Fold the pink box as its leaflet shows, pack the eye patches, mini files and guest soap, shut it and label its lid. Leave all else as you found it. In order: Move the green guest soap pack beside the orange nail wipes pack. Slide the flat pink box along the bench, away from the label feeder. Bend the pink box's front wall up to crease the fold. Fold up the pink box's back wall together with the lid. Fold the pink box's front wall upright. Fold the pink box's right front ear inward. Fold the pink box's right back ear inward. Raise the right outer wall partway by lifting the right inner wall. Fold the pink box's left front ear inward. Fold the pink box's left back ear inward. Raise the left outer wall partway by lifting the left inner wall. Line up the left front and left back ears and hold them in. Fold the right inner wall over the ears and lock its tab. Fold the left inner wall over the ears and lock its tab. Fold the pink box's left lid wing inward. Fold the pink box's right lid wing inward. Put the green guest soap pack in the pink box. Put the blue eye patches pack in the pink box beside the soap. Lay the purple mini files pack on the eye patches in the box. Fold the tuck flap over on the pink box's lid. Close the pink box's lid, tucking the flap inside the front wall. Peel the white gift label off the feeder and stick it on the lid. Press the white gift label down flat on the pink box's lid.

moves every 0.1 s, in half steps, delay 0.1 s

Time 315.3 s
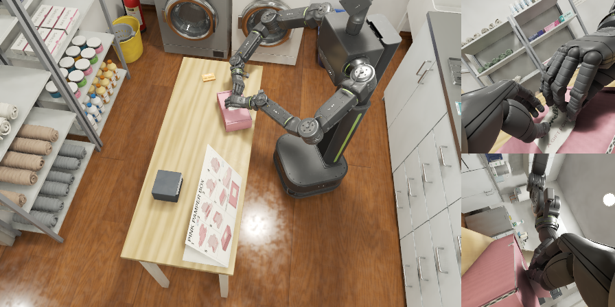C559 R510844537472563428535437431000t513535603i518542605m503542604r489557605l475564593e558802634 L502844527460586531588546485017t512474604i517444606m503445605r489444603l477442592e586800453

Lt500505501
Lt500506501
Lt500507501
hold
R500500500 Lt500508502
hold
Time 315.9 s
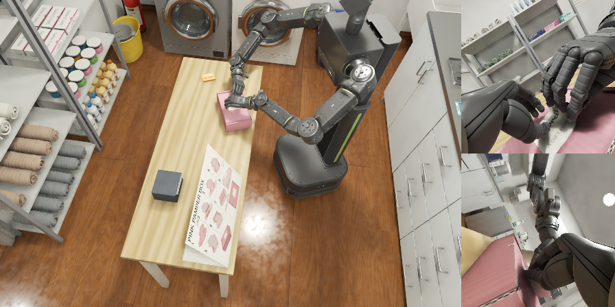C559 R509844537472563428535437431000t513535603i518542605m503542604r489557605l475564593e558802634 L502844527460586531588546485017t512474603i517444606m503445605r489444603l477442592e586800453

Lt501508502
Lt501509502
hold
Lt501510502
hold
R500498500t502516493i499489495m501494497l501502499 Lt500511502
R500494500t499500500i500499500m500499500l500501500
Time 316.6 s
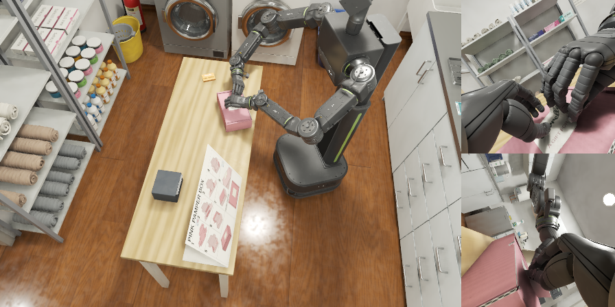C559 R509845537472563428535437431000t513536603i518543605m503542604r489557605l475564593e558802634 L502844527460586530587546485017t513475604i517444606m503445605r489444603l477442592e586800453

Rt500499500i500501500m500501500r500501500 Lt500512502
Rt500499500i499502500m500502500r500502500l499501501
Rt499499499i500502499m500502499r500503500l500502500 Lt500513501
Rt499498500i499503500m500503500r500504500l500502500
Rt499493500i499508500m499508500r500502499l501506499
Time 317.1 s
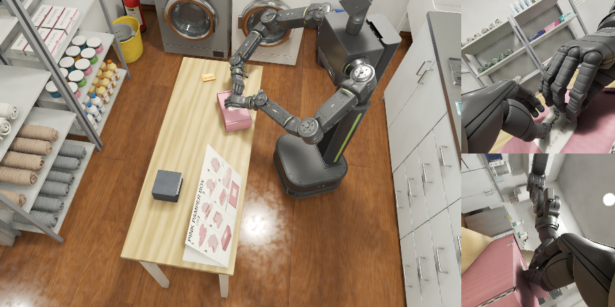C559 R509844537472563428535437431000t514532604i518544605m504544604r489558605l475567593e558802634 L502844527460586531587546485018t513475604i517444606m503445605r489444603l477442592e586799453

Rt499491501r500497498 Lt500513502
Rt499491501i500505500m500505501r500494498l501503499 Lt500514502
R503498506t499494501r500494498l501500500
R505494515t499495500l501498500
R510488535m500501500l501497500
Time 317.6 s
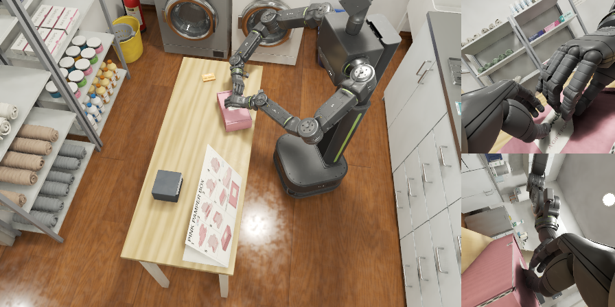C559 R509844537472563428535436431015t513524604i518552605m503552605r489555603l476572592e558802634 L502844527460586531587546485018t513475604i517444606m503445605r489444603l477442592e586800453

R514476560l500497500 Lt499514501
R518462584t499497501l500496500 Lt495514501
R517450599t499499501 Lt492514501
R516442605t498501500l500496500 Lt489513501
R512440606t498502500l500496500 Lt488512501
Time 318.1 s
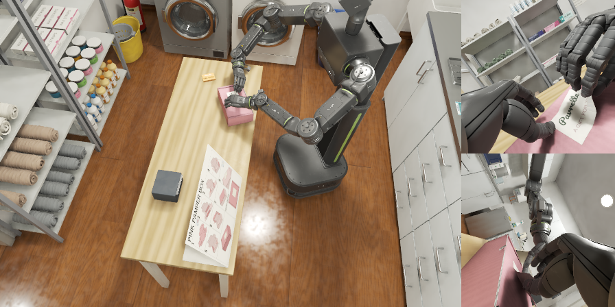C559 R511839548472563428535437431020t513520605i518553605m503553605r489554602l477567592e562798644 L502844528460586531588546485021t520478604i517444606m503445605r489444603l477442592e586800453

R510450583500500500500t499503500l500495500 Lt488512501
R507468552l500495500 Lt488511500
Rt500502499l500495500 Lt487511500
Rt500502499l500496500 Lt487511500
Rt501502499l500496500 Lt487511500
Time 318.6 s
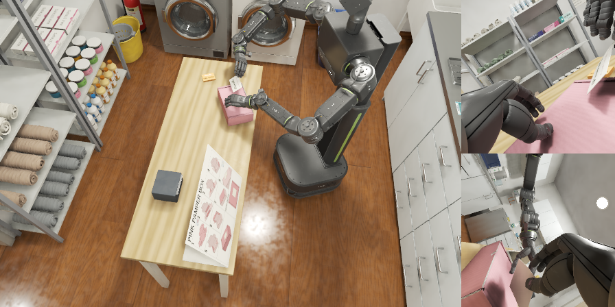C559 R513831564471563428535437431017t512523605i518553605m503553605r489554602l477559592e568790654 L502844528460586531588546485021t515478604i517444606m503445605r489444603l477442592e586800453

hold
hold
hold
Rt500499501
Lt493511501
